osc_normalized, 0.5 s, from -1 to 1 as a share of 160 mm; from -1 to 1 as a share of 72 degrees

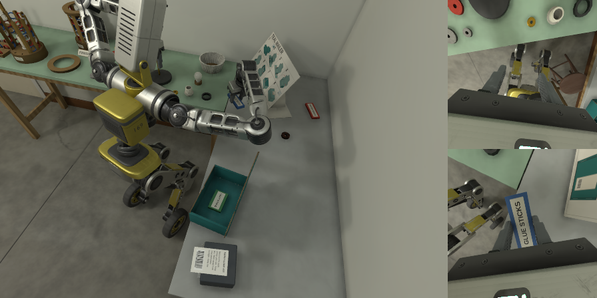R 359 -277 155, 13 23 -97, 87 -50 0, 38. L 240 120 240, 0 0 -100, 0 -100 0, 63. Base. Camera -438 -692 907, 54 30 -79, 57 -82 7

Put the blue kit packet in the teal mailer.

[0.000, 0.000, 0.000, 0.000, 0.000, 0.000, 0.38, 0.000, 0.000, 0.000, 0.000, 0.000, 0.000, -0.14, -0.022, 0.000, -0.004]
